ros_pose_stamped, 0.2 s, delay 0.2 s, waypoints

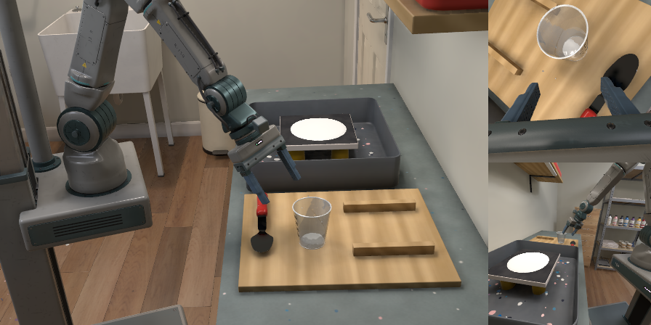R 431 -334 120, 38 -36 -85, -90 -37 -24, 81. Base. Camera 96 -1356 734, 22 86 -46, 96 -28 -6
pose: {position: {x: 0.4314, y: -0.3339, z: 0.1195}, orientation: {x: 0.783, y: -0.560, z: 0.268, w: 0.038}}
gripper: {position: 0.0814}
base: {forward: 0.0000, left: 0.0000, turn_left: 0.000}

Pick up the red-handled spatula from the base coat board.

pose: {position: {x: 0.4226, y: -0.3085, z: 0.1189}, orientation: {x: 0.726, y: -0.664, z: 0.177, w: 0.023}}
gripper: {position: 0.0754}
base: {forward: -0.0001, left: 0.0000, turn_left: 0.000}
